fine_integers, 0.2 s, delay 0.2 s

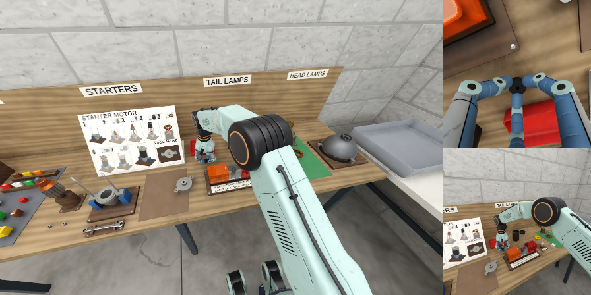R 578 157 34, -1 0 -100, 78 62 -1, 19, tips 0 -16 145, 15 9 145, -16 9 145. Base. Camera 62 192 615, 71 -16 -69, -22 -98 0
57830,15706,3429,-13622,-28177,42,1855,0,-1634,14506,1514,864,14506,-1565,900,14477,0,0,0

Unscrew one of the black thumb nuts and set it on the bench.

57756,15689,1518,-13596,-28222,0,476,0,-1359,14428,1124,669,14413,-1169,706,14379,-1,-4,0
